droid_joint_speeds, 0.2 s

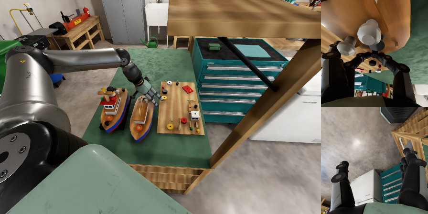R joints 1 131 10 126 -70 38 46, 379 -395 1134, 0 1 -100, 0 100 1, 126, tips 0 -75 145, 23 74 147, 0 74 147, -23 74 147. L joints 102 73 -113 102 -55 -3 19, 567 414 919, 36 -12 -92, 18 98 -6, 15, tips 0 17 144, 23 -79 145, 0 -15 146, -23 -87 141. Torso joints 740. Base. Head 33 48. Camera 119 43 1465, 56 36 -75, 54 -84 0

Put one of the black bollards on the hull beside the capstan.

[0.01, 0.00, 0.00, 0.00, 0.00, 0.00, 0.00, 0.00, 0.000, 0.000, 0.000, 0.000, 0.000, 0.000, 0.000, 0.000, 0.000, 0.000, 0.000, 0.000, 0.00, 0.00, 0.00, 0.00, 0.00, 0.00, 0.00, 0.86, 0.000, 0.025, 0.005, 0.000, -0.007, 0.001, 0.000, -0.040, 0.010, 0.000, 0.000, 0.000, 0.000, 0.000, 0.000, 0.00, 0.00, 0.00]
